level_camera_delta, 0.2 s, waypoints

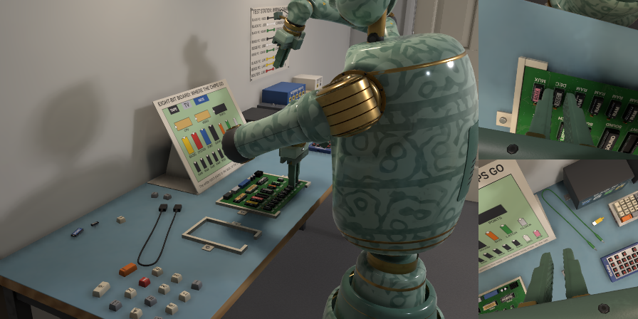R 135 239 1607, -30 91 30, 65 -3 76, 14. L 167 550 1318, 0 100 1, -48 1 -88, 14. Base. Camera 574, 0 34 94, 100 0 0

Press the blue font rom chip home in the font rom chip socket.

R500501500500500500500 L499489500500500500500 B500500500
